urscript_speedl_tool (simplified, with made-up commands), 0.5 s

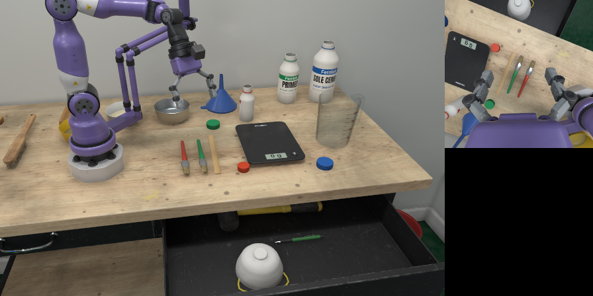R -61 402 803, 27 90 -33, -83 5 -55, 82. Camera 1513, 0 55 83, 100 0 0

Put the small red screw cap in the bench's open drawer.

speedl(in_tool([0.017, -0.030, 0.047, 0.06, 0.01, 0.94]), a=5)
rq_move(0)
